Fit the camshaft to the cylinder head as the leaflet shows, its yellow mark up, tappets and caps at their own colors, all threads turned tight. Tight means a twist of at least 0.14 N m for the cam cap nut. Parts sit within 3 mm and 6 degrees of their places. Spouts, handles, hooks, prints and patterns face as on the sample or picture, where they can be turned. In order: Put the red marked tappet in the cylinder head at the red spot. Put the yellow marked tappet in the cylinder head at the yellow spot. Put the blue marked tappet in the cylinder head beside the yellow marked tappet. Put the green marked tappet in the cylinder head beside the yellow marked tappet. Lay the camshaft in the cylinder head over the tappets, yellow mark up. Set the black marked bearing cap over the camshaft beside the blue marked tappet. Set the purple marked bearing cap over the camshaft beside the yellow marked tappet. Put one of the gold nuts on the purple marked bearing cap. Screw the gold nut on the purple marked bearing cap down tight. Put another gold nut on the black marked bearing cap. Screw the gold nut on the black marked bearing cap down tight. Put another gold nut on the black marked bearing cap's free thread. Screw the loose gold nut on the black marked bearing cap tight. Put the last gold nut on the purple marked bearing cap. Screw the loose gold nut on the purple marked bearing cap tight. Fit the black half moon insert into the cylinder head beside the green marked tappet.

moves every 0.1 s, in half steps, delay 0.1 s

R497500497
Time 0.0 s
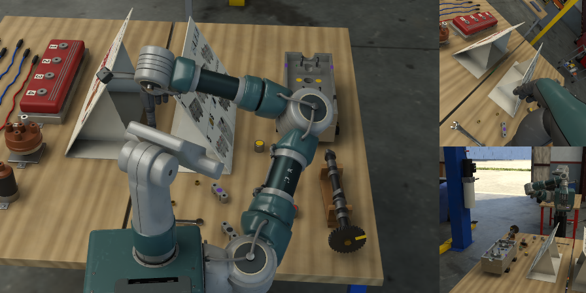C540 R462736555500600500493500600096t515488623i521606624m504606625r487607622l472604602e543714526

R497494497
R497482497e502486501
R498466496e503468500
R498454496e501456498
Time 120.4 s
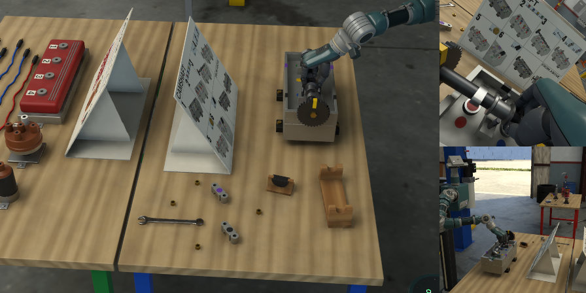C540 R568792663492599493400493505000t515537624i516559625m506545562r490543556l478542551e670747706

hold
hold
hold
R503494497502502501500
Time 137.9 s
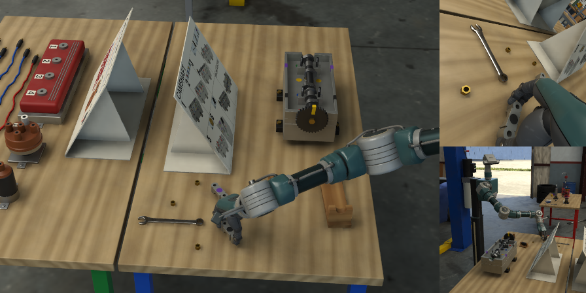C540 R507823547500600500448500586057t516511625i524580625m505585625r491540560l479539554e597765558

R501488498i499495500m501483497r500501497l500501498
R503474497
R503452497
R503432497r499501499l500501499e493476518
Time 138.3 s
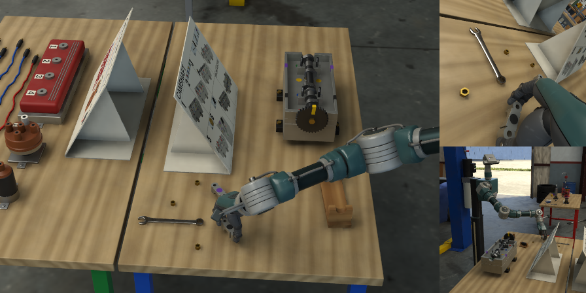C540 R507818546500600500448500586056t516511625i524579625m505585625r491541558l479540552e597763560

R503408500e489466522
R503392500e488460521
R506386502r500501499l500501499
R511388509500496500500
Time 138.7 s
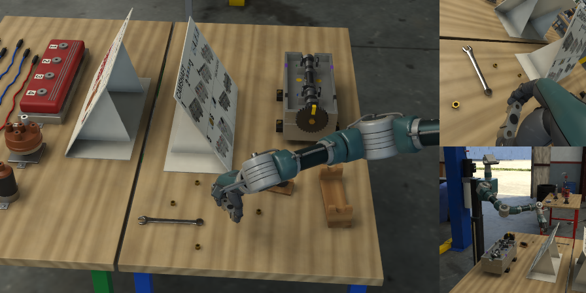C540 R507797547500600500448500586056t516511625i524579625m505585625r490542557l478542552e595756564

R522396531500490500500
R535412555500486500500
R549438576500482500500
R557462588500476500500e569478590
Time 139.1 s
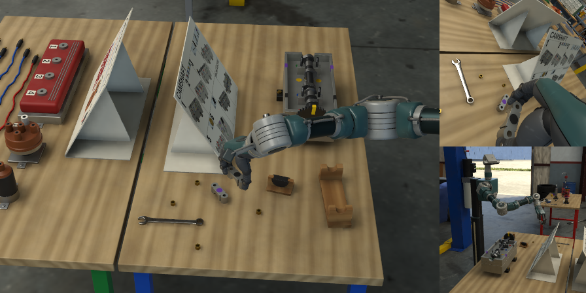C540 R513779558499600500440500580056t516511625i524579625m505585625r490542556l478542551e601750577

R561476593501474498500
R559482595501474498500
R559484595500474500500
R559484595498474499500
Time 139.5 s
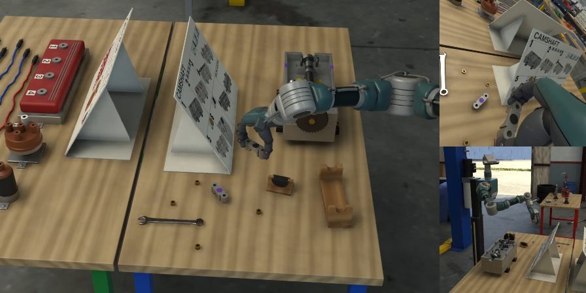C540 R525775578500600500426499567056t516511625i524579625m505585625r490542556l478542551e619746595

R561482596498474499500
R559482595500474500500t499521497i498495499m502482496r500501499
R559482595500476500500
R559482595500476500500
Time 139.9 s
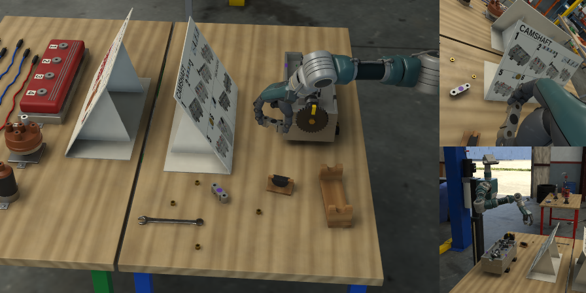C540 R538772599500600500415500552056t515511624i524579625m506585625r490543556l478542551e640737606

R558482596500474500500
R560484598500474500500
R561482596500474500500
R559482595500474500500
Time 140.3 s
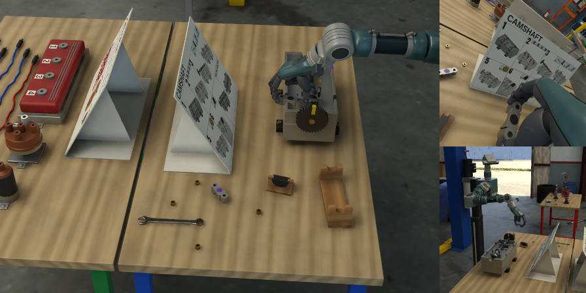C540 R550769620500600500406500535056t515510624i524579625m506585625r490543556l478542551e656724610

R559480595500474500500
R558482596502474501500
R559482595502474501500
R558486591500476500500
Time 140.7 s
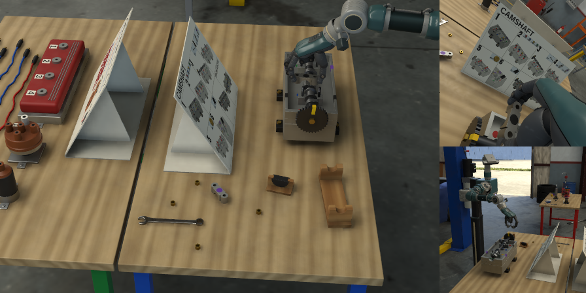C540 R562765641500600500401500517056t515510624i524579625m506585625r490543556l478542551e664715610

R547506572500480500500
R532526547500486500500t502522497m500483497
R516532521501492498500
R506524505
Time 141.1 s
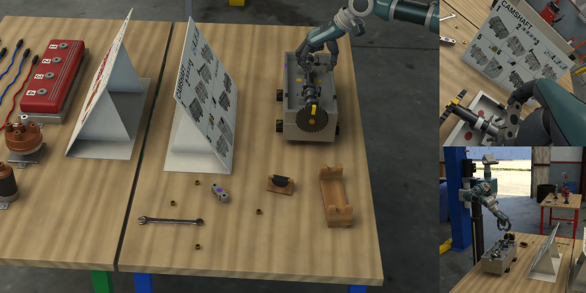C540 R569769653500600500400500507056t515511624i524579625m506585625r490543556l478542551e663717610

R503512497
hold
R503498497
R503498497
R503500497
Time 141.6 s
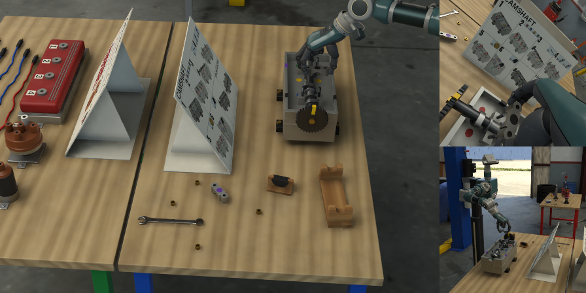C540 R569771653500600500400500506056t516511624i524579625m505585625r490543556l478542551e663717610

R501506498
R501516498
R498530499500502500500
R498540499
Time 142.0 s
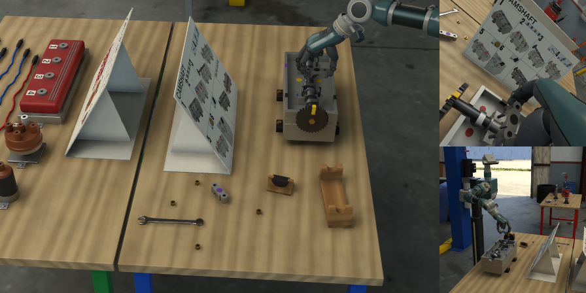C540 R569774654500600500400500507056t516511624i524579625m505585625r490543556l478542551e662718610

R500538500
R503524500
R503510497
hold
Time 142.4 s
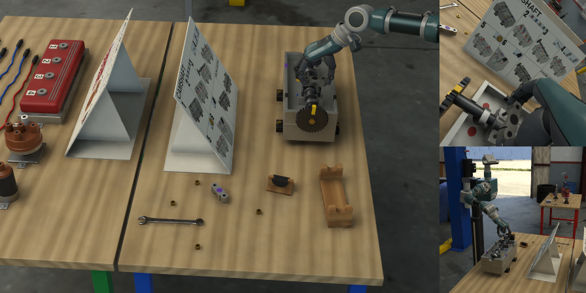C540 R568781654500600500400500507056t516511624i524579625m505585625r490543556l478542551e661720610

R503498497t499522497m501483496
hold
hold
R500502500
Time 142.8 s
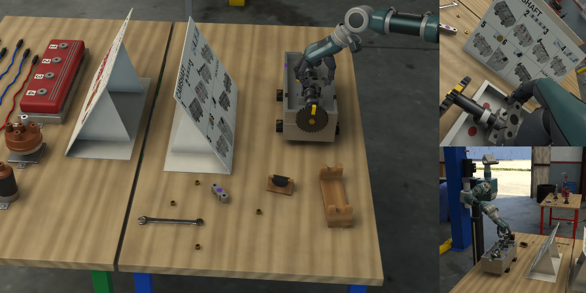C540 R568781654500600500400500507056t515511624i524579625m506585625r490543556l478542551e661720610

R497508503
R496510505
R496508505
R497506503502502501500
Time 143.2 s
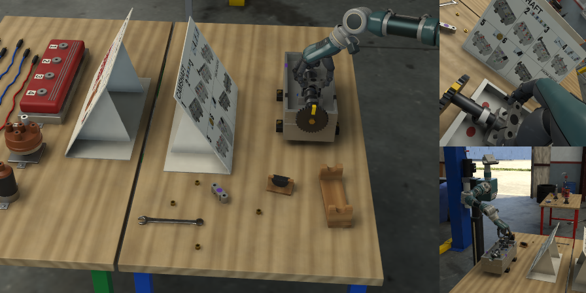C540 R567783656500600500400500507056t515511624i524579625m506585625r490543556l478542551e659722610

R499504502
R500502500
hold
R503500497
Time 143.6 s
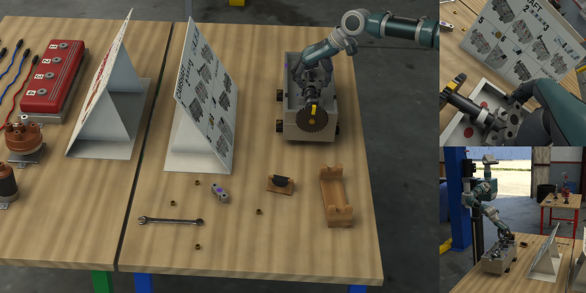C540 R567784656500600500400500508056t515511624i524579625m506585625r490543556l478542551e658724610

R504504495
R504508495
R503508497
R503504497t501522497i498495500
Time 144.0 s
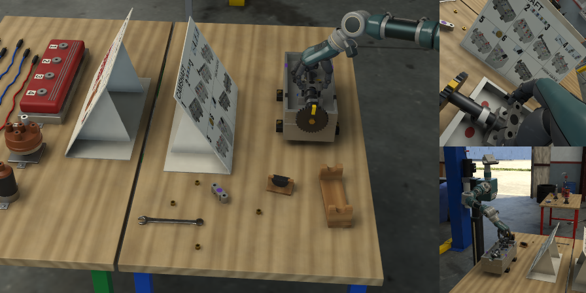C540 R567786656500600500400500508056t515511624i524579625m506585625r490543556l478542551e658724610

hold
hold
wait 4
R504496495
hold
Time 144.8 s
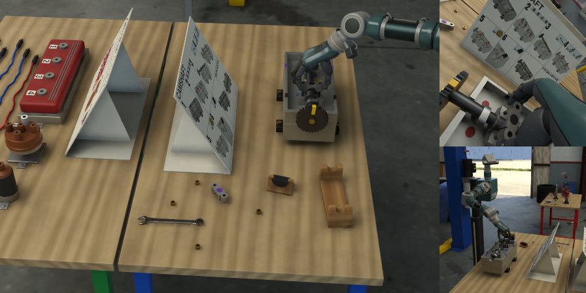C540 R567786656500600500400500508056t515511624i524579625m506585625r490543556l478542551e659724610

hold
hold
R503504497
R503512497
R503520497
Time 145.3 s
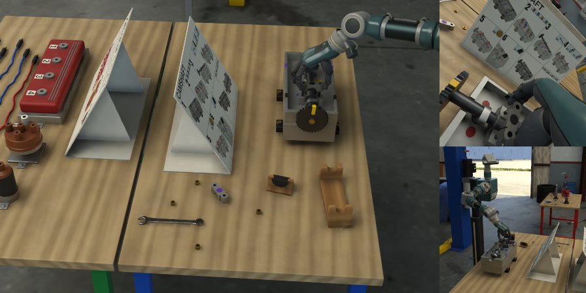C540 R567787656500600500400500508056t515511624i524579625m506585625r490543556l478542551e659724610

R501522496
R501520496
R503514497
R503506497
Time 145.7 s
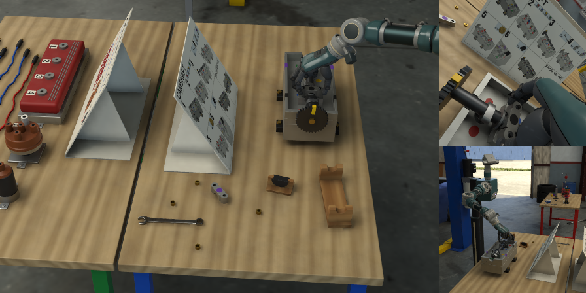C540 R567791656500600500400500508056t515511624i524579625m506585625r490543556l478542551e658725610

hold
R503498497
hold
Rt501516499i498496500m501487498
Rt500506500i499499500m501495500
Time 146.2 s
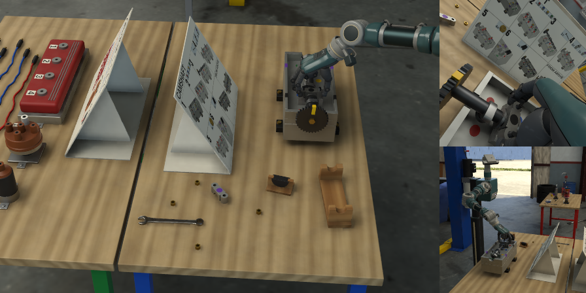C540 R567792656500600500400500508056t515511624i524579625m506585625r490543556l478542551e658726610

Rt500499500i500501500m500501500
Rt500499500i500502500
Rt500499500i500502500m500502500
Rt500498500i500503500m500502500
Rt500495500i500508500m500505500r500499501l500499501
Rt500494500i500511500m501507500r500499502l500500503
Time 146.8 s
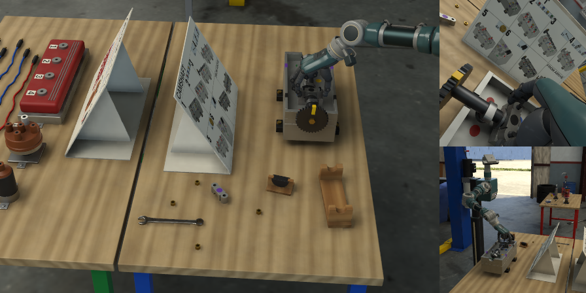C540 R567792656500600500400500508063t515507625i524582626m505588626r490543556l478542551e658726610

Ri500508500m501504500r500499505l500499504
Rt500498500m501500500r500499504l501498506
Rr500498506
Rr500499505l500499502
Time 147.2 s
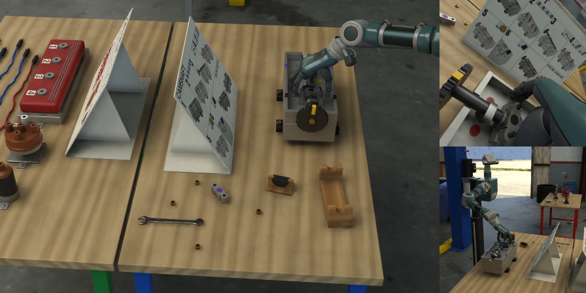C540 R567792656500600500400500508075t515502625i524591626m506592626r490541560l478540556e658726610

Rr500499505l500500502
Rr500500502
Rr500500501
R503496497
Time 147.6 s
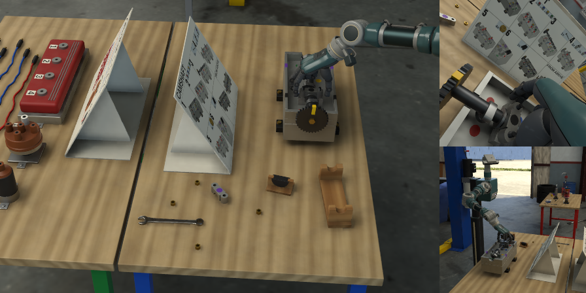C540 R567792656500600500400500508074t515502625i524591626m507592626r490540566l478540559e658726610

R503488497l501499501
R503476497
R503456497
R504436495
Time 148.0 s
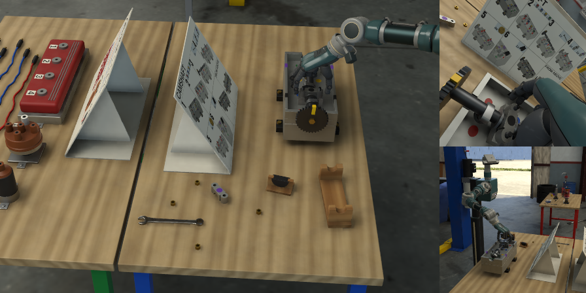C540 R567788656500600500400500508074t515502625i524591626m507592626r490540566l479539560e659724610

R502412494
R499400492t500496500i500504500m500504500
R483410473499508502500
R464434452499516502500
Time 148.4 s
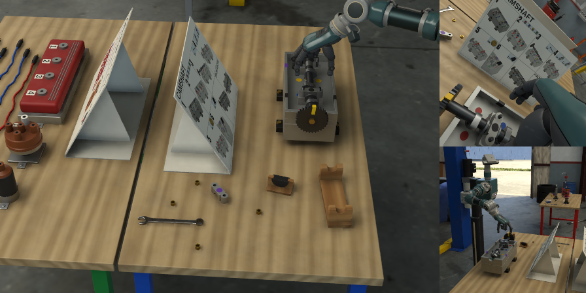C540 R565769654499600500401499510080t515499625i524594626m507594626r490540566l479539560e660720610

R445476435500522500500
R433516424500526500500i500501500
R428538421500528500500e461534497
R431542420500528500500e454538493
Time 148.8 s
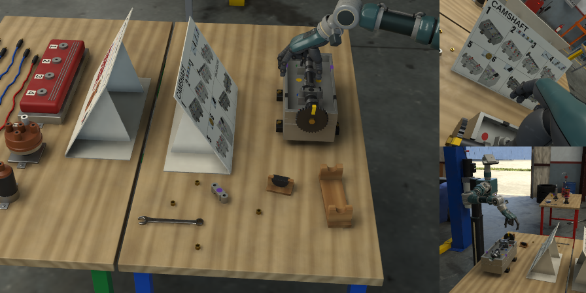C540 R552770639500600500404500528083t515498625i524596626m507595626r490540566l479539560e655725610

R432540422500528500500e446540490
R432542422500528500500
R431540423499528502500
R432542422499528502500
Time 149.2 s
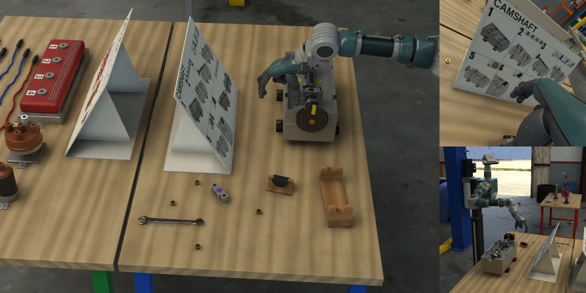C540 R537778623500600500412500547083t515498625i524596626m507595626r490540566l479539560e642734607

R432540422502528501500
R432540422502528501500
R431540423502528501500
R431540423500528500500
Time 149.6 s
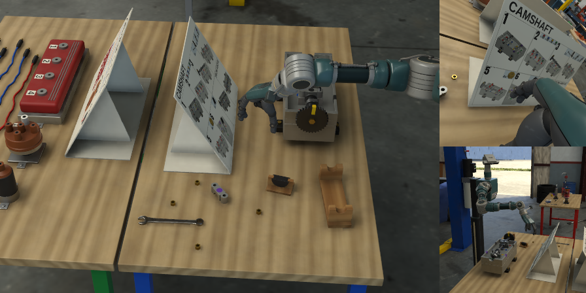C540 R522787607500600500423500564083t515498625i524596626m507595626r490540566l479539560e626744598

R431540423500528500500
R433540424500528500500
R434540423502528501500e414518422
R437538428502526501500
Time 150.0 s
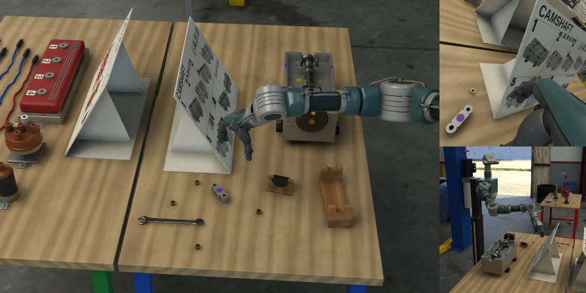C540 R507796591500600500438500578083t515498625i524596626m507595626r490540566l479539560e607750583

R453544446502520501500
R473550467502512501500
R490542487
R501528496
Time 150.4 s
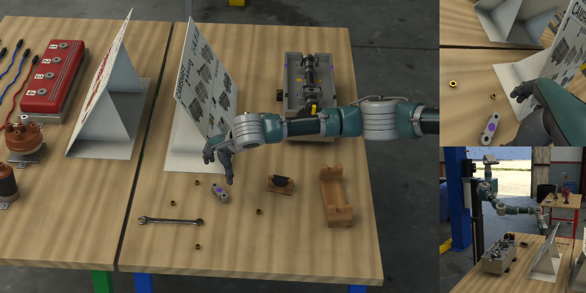C540 R500806583500600500446500584083t515498625i524596626m507595626r490540566l479539560e598753572

R504512498
R503504497
hold
hold
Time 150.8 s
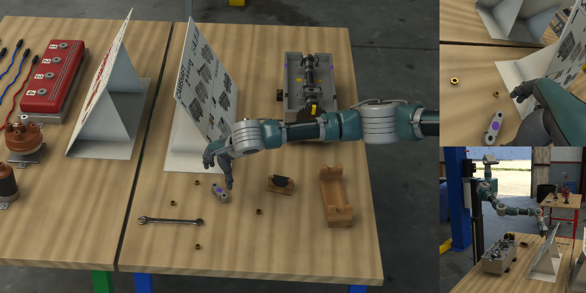C540 R500808583500600501446499584083t515498625i524596626m507595626r490540566l479539560e598753571

R503506497
R503518497
R503536497
R502548494
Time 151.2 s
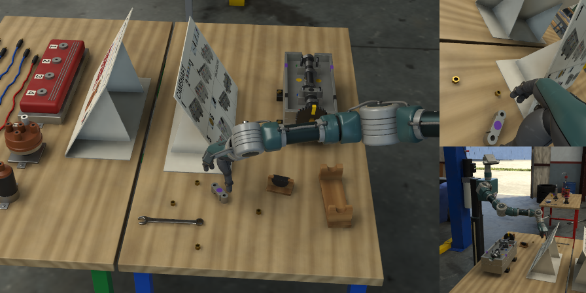C540 R500812583500600500446499584083t515498625i524596626m507595626r490540566l479539560e598755570

R504548495
R503540497
R503530500
R503522500
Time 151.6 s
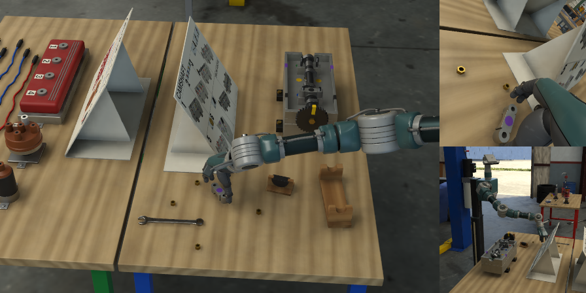C540 R500822583500600500446500584083t515498625i524596626m507595626r490540566l479539560e597758567

R503512497
hold
R503498497
Rt500502500i500498500m500498500
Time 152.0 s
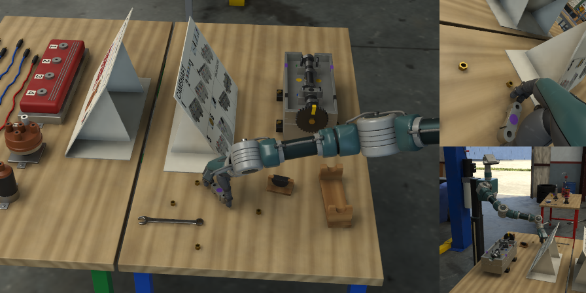C540 R500823583500600500446499584082t515498625i524596626m507595626r490540566l479539560e597758566

Rt500507500i500493500m500492500
Rt500511500i500489500m500489500
Rt500510500i500489500m500488500
Rt500510500i500490500m500495500
Rt500498500i500496500m500500499
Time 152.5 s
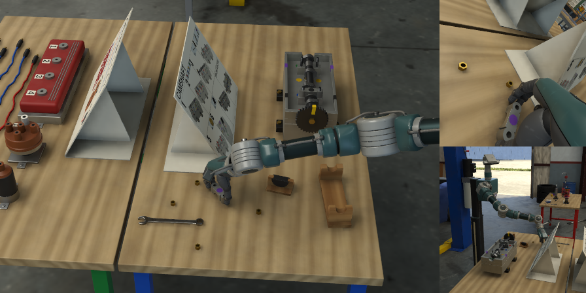C540 R500823583500600500446499584061t515507625i524583626m507585626r490540566l479539560e597758566

Rt500499500i500501500m500499500
Rt500507500i499498500m500494499r500500499l500500499
Rt500517499i499493499m500490499r500500497l500500497
Rt501523498i499490499m500488498
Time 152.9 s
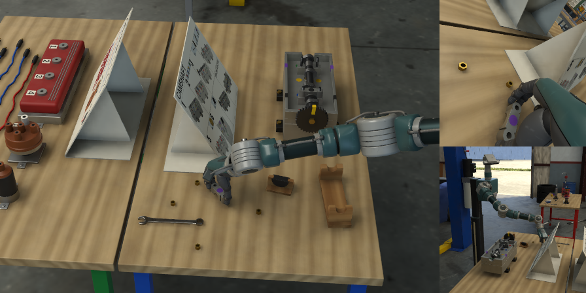C540 R500823583500600500446499584059t515508625i524581626m506584625r490540565l479539559e597758566

Rr500500497l501500497
Rt501523497i499491499m500485497r500500497l501501497
Rm500484497
Rr500500497l500500498
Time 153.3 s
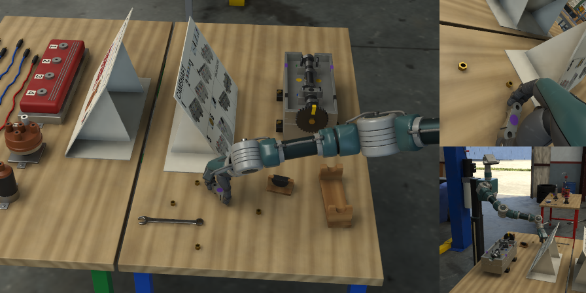C540 R500823583500600500446499584055t516510625i524576625m506585625r491540561l479540555e597758566

Ri499494499m500483497r500500497l500500498
R504496498
R504486498
R503474497t500521497r499501498l500501499
R501452498
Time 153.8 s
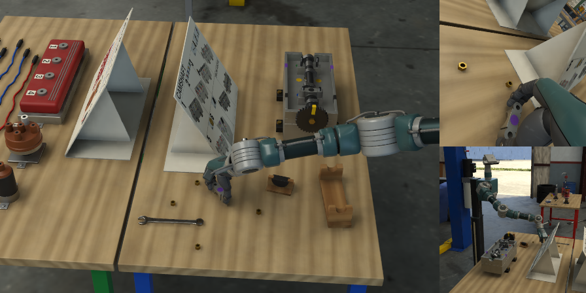C540 R500822583500600501446499584054t516511625i524575625m505585626r491540558l479540553e597758567

R503430497e502474523
R504408498t500519497i499497499m501485497r500502499l500501499e500464528
R504392498i499497500m501486498
R504386498498500499500t499518498l500501499
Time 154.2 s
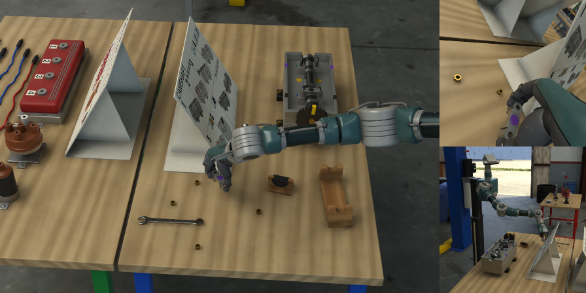C540 R500806583499600501446499584055t516511624i524576625m505585626r490542556l478541552e598751573

R503388497t499517498m501487498r500501499
R504402495t499516499i498497500
R503418497t500515499m501487498
R504444498t500514499i499498500m501488498
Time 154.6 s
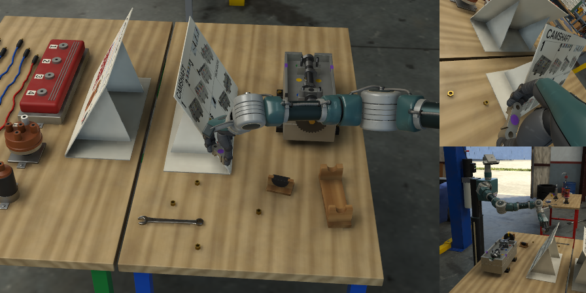C540 R500785583500600500446500584055t514511624i524576625m505585626r490543556l478542551e597744576

R503464497m501486497
R503482497t501515498
hold
hold
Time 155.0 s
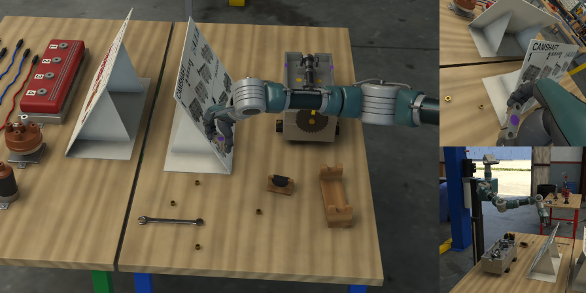C540 R500778583500600500446500584055t515510624i524576626m506585626r490543556l478542551e596743576

hold
Rm501488498
hold
R503500500
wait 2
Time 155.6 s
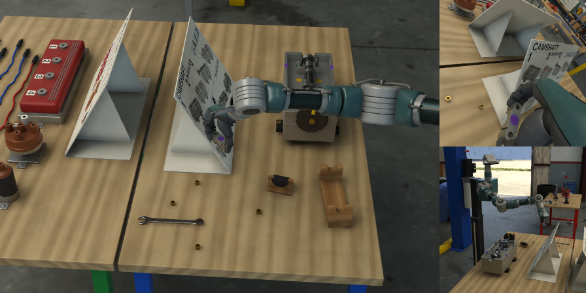C540 R500778583500600500446500584055t515510624i524576626m506585626r490543556l478542551e597743576

R503498497
hold
B499498500
B498492500
Rt501514499i498498499 B497484500
B495476500
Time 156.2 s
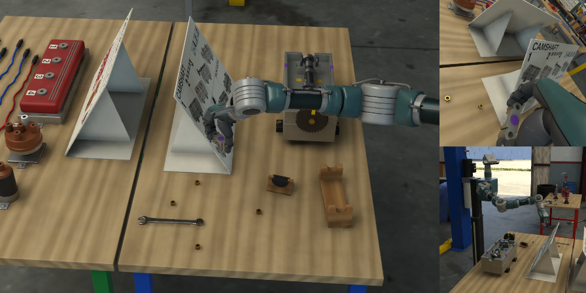C540 R501778584500600500446500584055t515510624i524576626m506585626r490543556l478542551e597743579

B493469500
Rt501517499i499497500m501486497 B491462499
Rt501519498i499496500m501485497 B491457499
B490454499
